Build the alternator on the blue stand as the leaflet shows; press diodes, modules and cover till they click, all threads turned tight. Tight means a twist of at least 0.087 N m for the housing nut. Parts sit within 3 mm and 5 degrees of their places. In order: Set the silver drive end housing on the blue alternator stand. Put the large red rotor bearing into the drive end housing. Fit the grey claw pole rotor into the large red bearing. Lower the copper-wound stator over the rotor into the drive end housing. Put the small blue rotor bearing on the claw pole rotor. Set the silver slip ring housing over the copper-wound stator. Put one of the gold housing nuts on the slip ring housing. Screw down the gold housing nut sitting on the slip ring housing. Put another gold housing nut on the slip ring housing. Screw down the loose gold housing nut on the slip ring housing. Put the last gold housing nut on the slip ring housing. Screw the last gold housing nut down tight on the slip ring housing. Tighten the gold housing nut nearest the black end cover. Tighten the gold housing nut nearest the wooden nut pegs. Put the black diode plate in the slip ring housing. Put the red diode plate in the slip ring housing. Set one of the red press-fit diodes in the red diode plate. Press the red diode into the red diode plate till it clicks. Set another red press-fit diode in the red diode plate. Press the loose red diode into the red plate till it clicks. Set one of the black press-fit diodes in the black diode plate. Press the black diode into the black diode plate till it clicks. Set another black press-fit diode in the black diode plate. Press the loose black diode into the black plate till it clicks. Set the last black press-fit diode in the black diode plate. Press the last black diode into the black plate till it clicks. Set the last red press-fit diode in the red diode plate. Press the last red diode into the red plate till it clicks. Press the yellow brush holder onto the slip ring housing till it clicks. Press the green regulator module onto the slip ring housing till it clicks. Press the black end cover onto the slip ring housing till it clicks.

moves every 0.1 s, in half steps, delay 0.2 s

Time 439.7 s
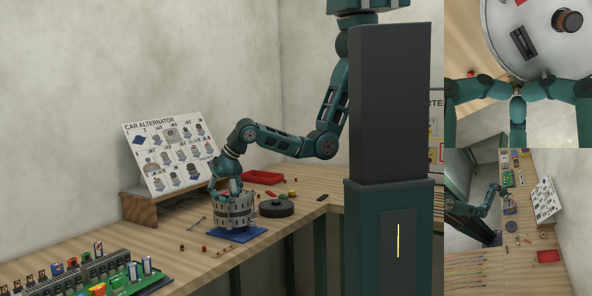C510 R501602587500600500598500481008t500484636i511506635m493504636e578562603

Rt500505497i495497497m505497495
Rt500515490i484491486m515491484
Rt500522482i476486473m523487471
R493510504499510498500t500524479i474485469m525486468
R493508504499532498500
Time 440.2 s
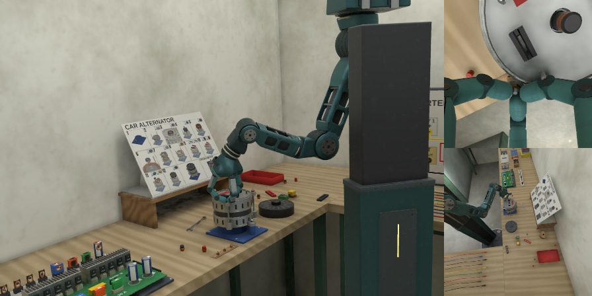C510 R501602587500600500598500481005t500484637i510506635m496502635e578562603

R493508504500546500500i473485470
R493508504500552500500m524486469
R493508504499554498500
R493508506499554498500
